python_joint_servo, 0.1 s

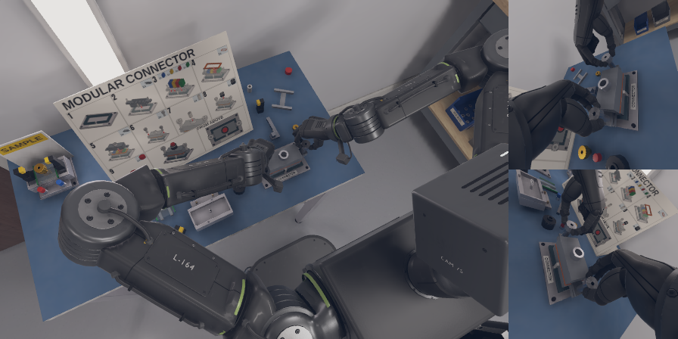R joints 102 46 -118 136 46 -52 69, 400 -71 940, -2 -1 -100, 78 62 -2, 16, tips 12 26 104, 21 53 105, 5 56 105, -8 35 47, -18 35 43. L joints 115 39 -132 132 50 -35 64, 403 61 939, -1 2 -100, -64 77 3, 17, tips 13 -25 104, 20 -54 105, 5 -55 105, -8 -35 48, -18 -35 43. Torso joints 724. Base. Camera 151 245 1711, 30 -19 -94, -44 -90 4
right.servo_j([1.783, 0.801, -2.061, 2.371, 0.809, -0.900, 1.200])
right.gripper.move(0.016)
right.move_thumb(0.012, 0.026, 0.104)
right.move_index(0.021, 0.053, 0.105)
right.move_middle(0.005, 0.056, 0.105)
right.move_ring(-0.008, 0.035, 0.047)
right.move_little(-0.018, 0.035, 0.043)
left.servo_j([2.005, 0.672, -2.300, 2.305, 0.870, -0.608, 1.111])
left.gripper.move(0.017)
left.move_thumb(0.013, -0.025, 0.104)
left.move_index(0.020, -0.054, 0.105)
left.move_middle(0.005, -0.055, 0.105)
left.move_ring(-0.008, -0.035, 0.048)
left.move_little(-0.018, -0.035, 0.043)
torso.move(0.724)
base.move(0.000, 0.000, 0.000)

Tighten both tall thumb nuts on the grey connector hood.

right.servo_j([1.721, 0.721, -2.006, 2.412, 0.705, -1.204, 1.600])
right.gripper.move(0.001)
right.move_thumb(0.014, 0.040, 0.099)
right.move_index(0.019, 0.044, 0.103)
right.move_middle(0.005, 0.048, 0.102)
right.move_little(-0.018, 0.034, 0.044)
left.servo_j([2.141, 0.582, -2.495, 2.208, 1.230, -0.225, 0.554])
left.gripper.move(0.002)
left.move_thumb(0.014, -0.041, 0.099)
left.move_index(0.019, -0.046, 0.103)
left.move_middle(0.005, -0.048, 0.102)
left.move_little(-0.018, -0.035, 0.042)
torso.move(0.725)
